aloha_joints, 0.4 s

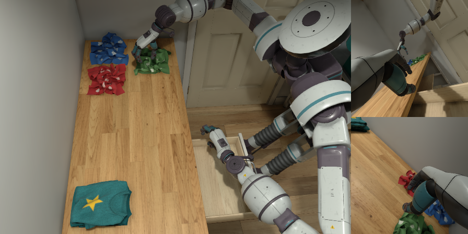R joints 70 85 -42 113 75 -57 20, 659 -481 986, 0 -1 -100, 99 17 -1, 50, tips 22 23 153, 30 93 155, 6 93 155. L joints 80 69 -91 139 -9 -1 62, 429 21 882, 20 -60 -77, -22 74 -63, 38, tips 21 -29 154, 30 -87 155, 6 -88 155. Torso joints 427. Base. Camera 801 720 2019, -17 -59 -79, -98 20 5
[1.396, 1.209, -1.585, 2.418, -0.163, -0.020, 1.075, 0.32, 0.021, -0.029, 0.154, 0.030, -0.087, 0.155, 0.006, -0.088, 0.155, 1.223, 1.482, -0.727, 1.977, 1.302, -0.994, 0.351, 0.42, 0.022, 0.023, 0.153, 0.030, 0.093, 0.155, 0.006, 0.093, 0.155, 0.427, 0.000, 0.000, 0.000]

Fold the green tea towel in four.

[1.714, 1.095, -1.827, 2.392, 0.048, -0.102, 1.000, 0.32, 0.021, -0.029, 0.154, 0.030, -0.087, 0.155, 0.006, -0.088, 0.155, 1.224, 1.483, -0.726, 1.976, 1.305, -0.993, 0.349, 0.42, 0.022, 0.023, 0.153, 0.030, 0.093, 0.155, 0.006, 0.093, 0.155, 0.426, 0.000, 0.000, 0.000]
